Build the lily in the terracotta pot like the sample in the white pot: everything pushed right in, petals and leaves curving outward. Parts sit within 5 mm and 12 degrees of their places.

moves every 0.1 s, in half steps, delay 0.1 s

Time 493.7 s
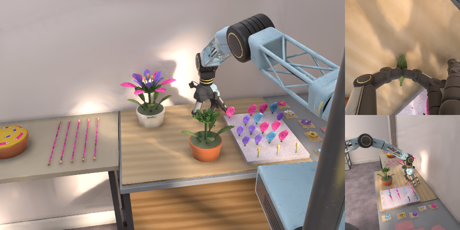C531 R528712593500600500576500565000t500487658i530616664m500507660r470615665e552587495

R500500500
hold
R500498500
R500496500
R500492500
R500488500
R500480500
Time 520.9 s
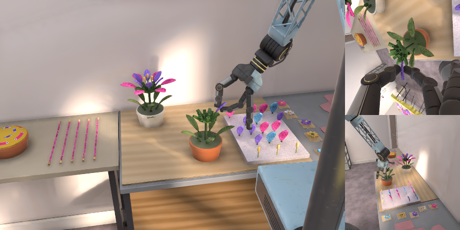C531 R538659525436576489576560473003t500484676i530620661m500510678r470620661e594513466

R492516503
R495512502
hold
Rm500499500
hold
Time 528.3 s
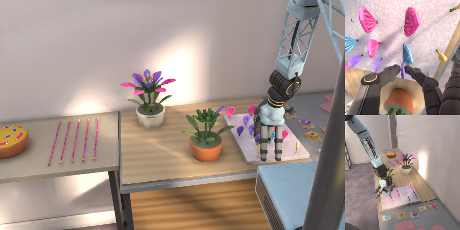C531 R577702537479596518515521403005t500484676i530624657m500512679r470624657e591529480

Rt500501499m500498499r500499501
Ri500499501r500498502
Ri500498501
Ri500498502
hold
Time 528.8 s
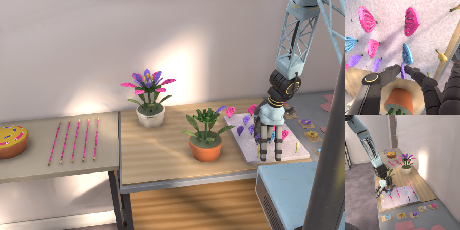C531 R577702537479596518515521403003t500485676i530624658m500511678r470623659e591529480

R500494500i500498502
R502486501i500499501
R502472501
R500458500
R498446499
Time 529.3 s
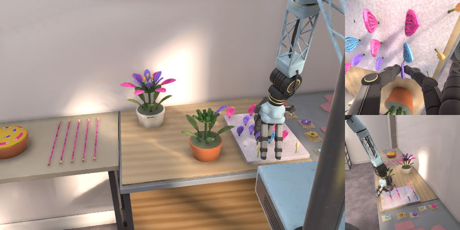C531 R577699537479596518515521403003t500485676i530622660m500511678r470622659e589527478

R500436500
R500440500
R500452500
R500472500
R500488500
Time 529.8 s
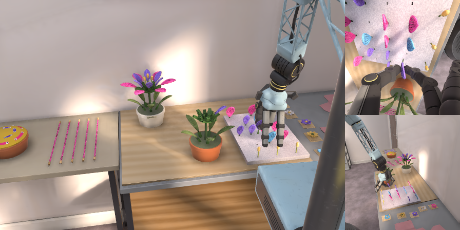C531 R577685537479596518515521404003t500485676i530622659m500511678r470622659e583518469

hold
hold
R499480502500492500500
R495456502499482497500
R487436505497462497500
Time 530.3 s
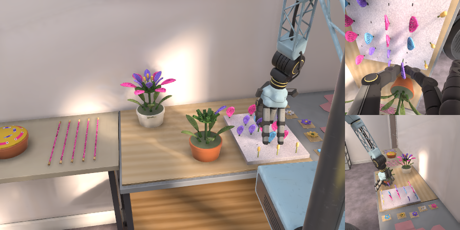C531 R577683537479596518516521404003t500485676i530622659m500511678r470622659e582516467

R478428506493444497500
R471426511492430499500
R464430512493426501500
R457436514493424506500
R452444514493424510500
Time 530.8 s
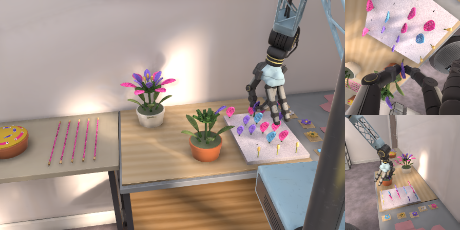C531 R571664538476597502562517423003t500485676i530622659m500511678r470622659e578511460

R450452515494422513500
R448458514495424517500
R446464513496424520500
R446470513496426524500
R444476512499426528500
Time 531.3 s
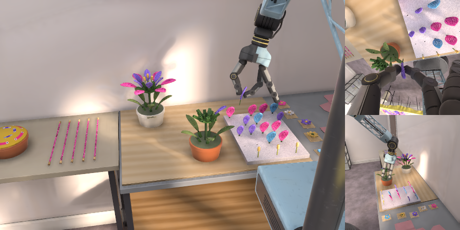C531 R558652541472594479595524480003t500485676i530622659m500511678r470622659e581515465

R445486511497428531500
R445496506498430534500
R447506505499434537500
R452518499499446532500
R459528493499460526500
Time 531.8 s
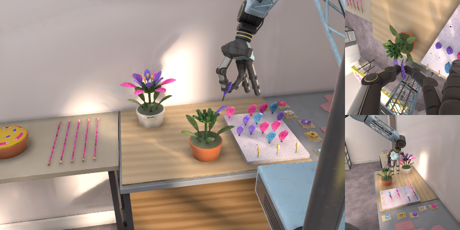C531 R543648543468585459579548539003t500485676i530622659m500511678r470622659e585526477

R470532489500478515500
R483528490
R492516494
hold
hold
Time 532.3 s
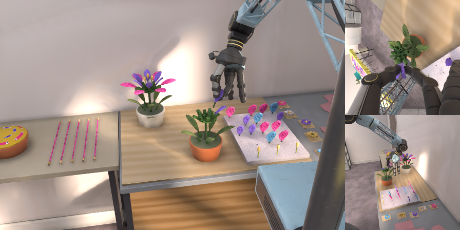C531 R536655541467581452563557553003t500485676i530622659m500511678r470622659e585533483

hold
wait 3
R501504498
R499508497
R499508497
R499508497
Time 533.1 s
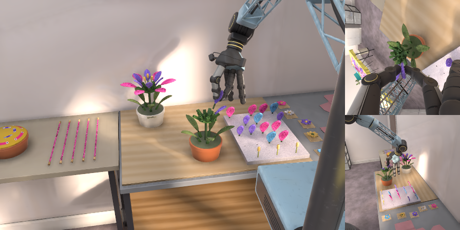C531 R536656541467581452564557552003t500485676i530622659m500511678r470622659e585534483

R497508497
R497508497
R495508496
R497508497
R496506498
